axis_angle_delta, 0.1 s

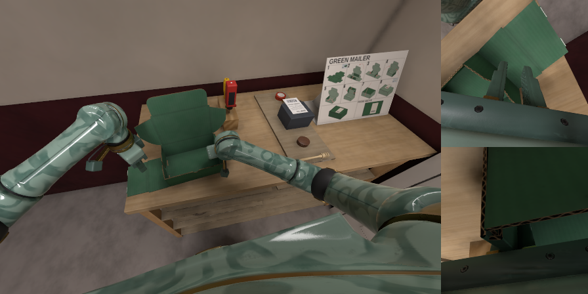R 492 -109 27, 53 3 -85, -5 100 0, 9. L 443 176 113, 0 2 -100, 79 61 1, 22. Base. Head -15 53. Camera 116 -18 573, 58 -16 -80, -26 -97 0

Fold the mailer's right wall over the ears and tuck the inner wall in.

right position: -0.2 -1.5 -0.4; rotation: 0.41 -0.70 -0.59 0.8; gripper: 0.8
left position: -0.2 1.7 -0.3; rotation: 0.00 0.00 1.00 17.0; gripper: 1.4
base: 0.0 0.0 0.0
head: 0.1 0.0
